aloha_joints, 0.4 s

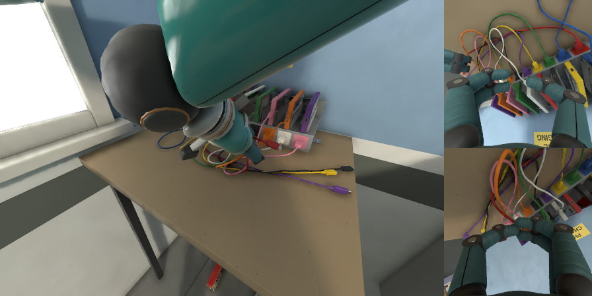R joints 105 2 -103 89 43 -88 73, 468 134 89, 80 -6 -59, 41 78 47, 0, tips 0 -6 130, 12 4 130, -12 5 131. L joints 64 64 -39 92 85 -86 -95, 536 268 167, 17 -24 -96, 68 73 -6, 23, tips 0 21 129, 12 -20 131, -12 -19 131. Torso joints 477. Base. Head 29 32. Camera 187 43 252, 74 40 -53, 48 -88 0
[1.111, 1.116, -0.679, 1.609, 1.486, -1.506, -1.661, 0.18, 0.000, 0.021, 0.129, 0.012, -0.020, 0.131, -0.012, -0.019, 0.131, 1.836, 0.029, -1.802, 1.552, 0.742, -1.529, 1.281, 0.00, 0.000, -0.006, 0.130, 0.012, 0.004, 0.130, -0.012, 0.005, 0.131, 0.477, 0.000, 0.000, 0.000, 0.498, 0.562]

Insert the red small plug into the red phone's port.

[1.155, 1.018, -0.710, 1.593, 1.497, -1.532, -1.711, 0.18, 0.000, 0.021, 0.130, 0.012, -0.020, 0.131, -0.012, -0.019, 0.131, 1.911, -0.092, -1.995, 1.571, 0.530, -1.559, 1.262, 0.00, 0.000, 0.003, 0.123, 0.012, -0.003, 0.126, -0.012, -0.004, 0.126, 0.478, 0.000, 0.000, 0.000, 0.498, 0.562]
